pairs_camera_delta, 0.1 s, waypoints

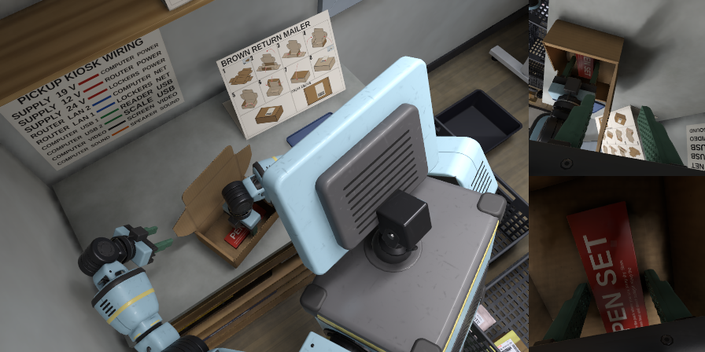R -61 157 1419, 6 47 88, 78 52 -34, 62. L -281 164 1213, 49 -11 87, -78 -50 37, 50. Base. Camera 2134, -6 -47 -88

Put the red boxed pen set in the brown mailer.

R: position x=-2 y=-19 z=-35 | L: position x=+0 y=+1 z=+0 | base forward=+0 left=+0 turn_left=+0.0
